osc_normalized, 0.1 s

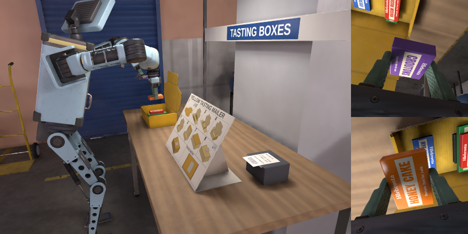R 472 -113 997, 5 0 -100, 0 100 0, 57. L 442 119 1093, 48 0 -88, 0 100 0, 53. Base. Camera 178 -1508 1326, 27 91 -31, 95 -30 -4

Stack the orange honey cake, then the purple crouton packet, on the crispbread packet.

[0.054, 0.060, -0.103, -0.002, 0.017, 0.002, 0.16, 0.000, 0.000, 0.000, 0.000, 0.000, 0.000, 0.18, 0.000, 0.000, 0.000]
